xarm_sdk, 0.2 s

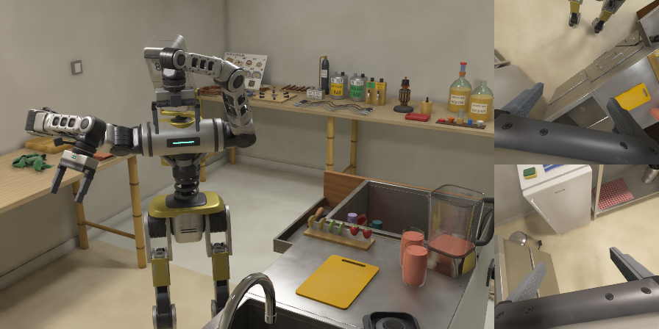R 475 -356 312, 39 -41 -82, -73 -69 0, 110. L 403 -24 467, 0 0 -100, 0 100 0, 110. Base. Camera 2063 -56 956, -93 13 -35, 15 99 -2
right.set_servo_cartesian([474.5, -356.4, 311.5, -179.9, -34.9, -46.6])
right.set_gripper_position(850)
left.set_servo_cartesian([403.3, -24.2, 466.8, -180.0, 0.0, -180.0])
left.set_gripper_position(850)
base.move(0.0, 0.0, 0.0)

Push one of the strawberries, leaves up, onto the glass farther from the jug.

right.set_servo_cartesian([474.3, -356.3, 311.7, -179.8, -35.0, -46.6])
left.set_servo_cartesian([402.9, -24.2, 467.0, -179.9, 0.0, -180.0])
base.move(56.8, 0.0, 0.0)
